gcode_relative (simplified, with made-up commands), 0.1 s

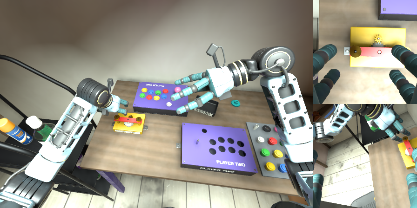R 403 -110 380, 7 89 -45, 85 -29 -44, 112, tips 19 -66 131, 19 66 131, -19 66 131, -19 -66 131. L 544 118 168, 41 -9 -91, -22 -98 -1, 66, tips 19 40 131, 19 -42 131, -19 -42 131, -19 42 131. Base. Head -7 50. Camera 130 -10 681, 63 -8 -77, -12 -99 0

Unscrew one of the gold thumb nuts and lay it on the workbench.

T2 G91 G1 X6.2 Y2.0 Z-5.9 A0.7 B3.1 C0.0 S48.3
T2 M100 (index) 0.0 -0.9 0.0
T2 M100 (middle) 0.0 -0.9 0.0
